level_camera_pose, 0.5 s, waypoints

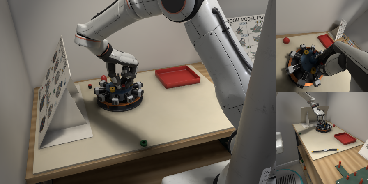R -79 521 926, 3 100 2, 74 -4 67, 6, tips 21 54 176, 33 79 177, 9 84 177, -14 61 79, -31 59 72. Base. Camera 628, -1 52 86, 100 2 0
R480630481503600502574496567006t500500500i500500500m500500500r500500500l500500500 B500500500

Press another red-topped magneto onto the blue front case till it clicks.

R480630482503600502574496567000t499513495i500499500m500492497r499500500l501499501
